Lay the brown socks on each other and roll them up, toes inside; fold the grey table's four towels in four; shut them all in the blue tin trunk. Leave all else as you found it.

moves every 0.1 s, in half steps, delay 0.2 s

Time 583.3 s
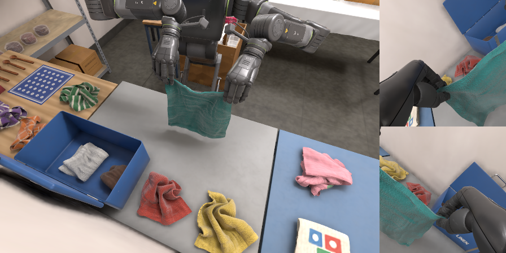C557 R481605373495597475478474406000t513540625i521552626m504553627r487548621l472549610e415572438 L529605352486597479553526581000t515461625i520447626m503449626r488453622l473452610e613592419

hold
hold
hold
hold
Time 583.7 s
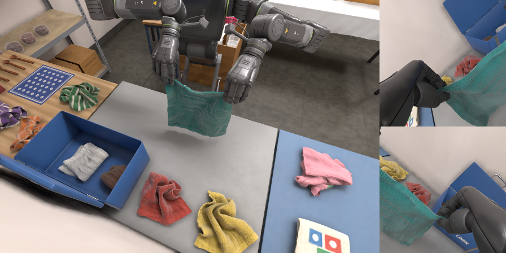C557 R481605373495597475478474406000t513540625i521552626m504553627r487548621l472549610e415572438 L529605352486597479553526581000t515461625i520447626m503449626r488453622l473452610e613592419

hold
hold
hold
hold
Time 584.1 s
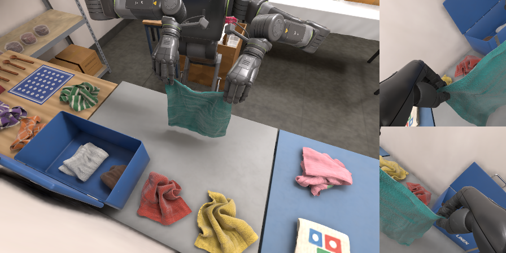C557 R481605373495597475478474406000t513540625i521552626m504553627r487548621l472549610e415572438 L529605352486597479553526581000t515461625i520447626m503449626r488453622l473452610e613592419

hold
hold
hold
R500498503 L501498504
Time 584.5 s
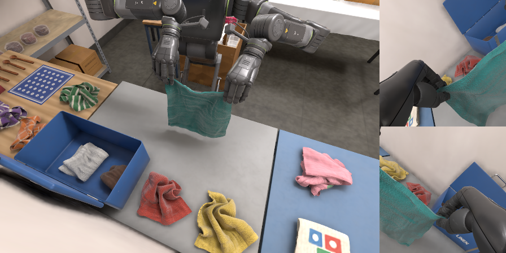C557 R481605373495597475478474406000t513540625i521552626m504553627r487548621l472549610e415572438 L529605352486597479553526581000t515461625i520447626m503449626r488453622l473452610e613592419

R503500503 L504500505
R507504505 L510504505
R511508506 L515506505
R515510508 L519510507500498500500
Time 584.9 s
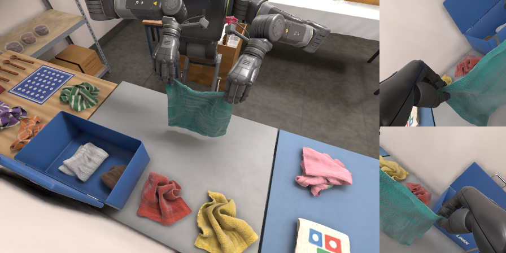C557 R481605373495597475478474406000t513540625i521552626m504553627r487548621l472549610e415572437 L530606352486597479553526581000t515461625i520447626m503449626r488453622l473452610e613592419

R517510507 L521510506
R518512506500498500500 L522510507
R517512504 L524510506
R515512503 L518512503
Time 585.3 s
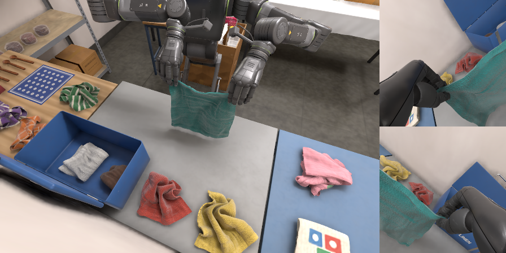C557 R485608374495597475479474406000t513540625i521552626m504553627r487548621l472549610e417573436 L534608353486597478552526581000t515461625i520447626m503449626r488453622l473452610e616593422

R510512497 L515512495502498499500
R504514489503500500500 L506514489
R499514480504500499500 L503514482503498497500
R495514475506500498500 L495514475505500496500
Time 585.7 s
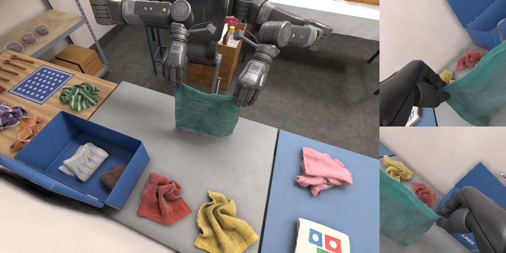C557 R488611373495597476479475405000t513540625i521552626m504553627r487548621l472549610e420575434 L538611352487597479552525582000t515461625i520447626m503449626r488453622l473452610e619594424

R491514471506500498500 L491514471505500496500
R490514469506500498500 L490516469505500496500
R490514469506500498500 L490516469505500496500
R491516471504500499500e509508495 L490516469505500496500
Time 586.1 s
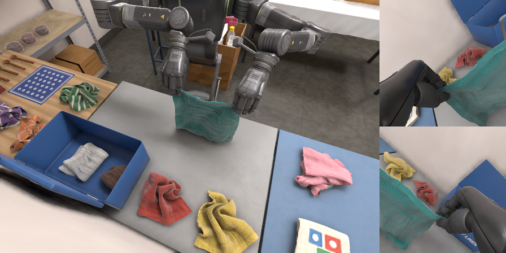C557 R486615366496598480479480404000t513540625i521552626m504553627r487548621l472549610e421577433 L537615346489598482552521583000t515461625i520447626m503449626r488453622l473452610e615595421

R489518472504500499500e509508495 L490516469505500496500
R488518474504500499500e509508495 L488518474505500496500
R488522474506500498500 L488520474505500496500
R488522474504500499500 L486520475503500497500
